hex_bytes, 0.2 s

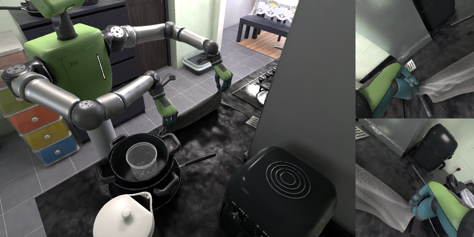R -50 682 689, 0 100 0, 64 0 -77, 0, tips 16 35 124, 22 49 125, 7 49 126, -13 47 122, -28 49 110. L 212 659 909, 1 100 -1, -65 1 76, 0, tips 14 -37 125, 19 -54 126, 3 -51 126, -13 -47 122, -27 -49 109. Camera 1659, -2 69 72, 100 3 0

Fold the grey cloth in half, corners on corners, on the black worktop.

83180080780180179CFFB8008008008008008008008008008008008008008008007C887B8018017FE799FFF800800800800800800800800800800800800800800800
